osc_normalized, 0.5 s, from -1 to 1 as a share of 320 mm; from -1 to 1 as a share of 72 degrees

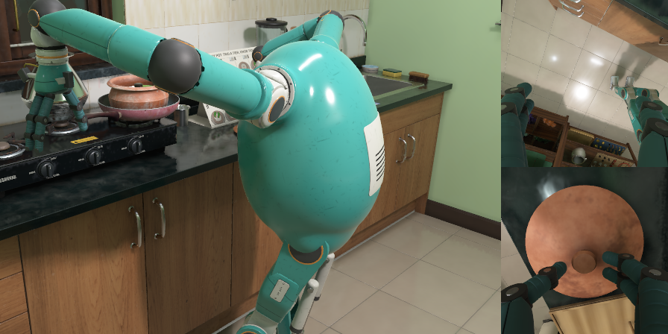R 337 -587 65, 0 0 -100, 84 -54 0, 45, tips 0 -31 145, 12 30 147, -12 31 147. L 353 509 298, 0 0 -100, 0 -100 0, 126, tips 0 75 145, 12 -74 147, -12 -74 147. Base. Camera -427 1383 661, 35 -87 -36, -92 -38 3

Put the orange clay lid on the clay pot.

[0.001, 0.002, -0.048, 0.000, 0.000, 0.000, 0.37, 0.000, 0.018, 0.000, 0.000, -0.017, 0.000, 0.000, -0.016, 0.001, 0.000, 0.000, 0.000, 0.000, 0.000, 0.000, -1.00, 0.000, 0.000, 0.000, 0.000, 0.000, 0.000, 0.000, 0.000, 0.000, 0.000, 0.000, 0.000]
